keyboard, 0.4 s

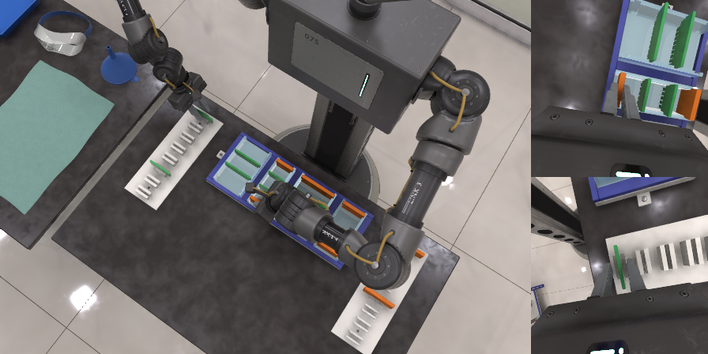R -180 1418 692, 36 90 -25, -56 0 -83, 26. L -4 1409 407, -36 90 24, 57 0 82, 9. Base. Camera 1454, 1 95 32, 100 -1 0

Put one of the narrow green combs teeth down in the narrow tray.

R> x26 L> z21
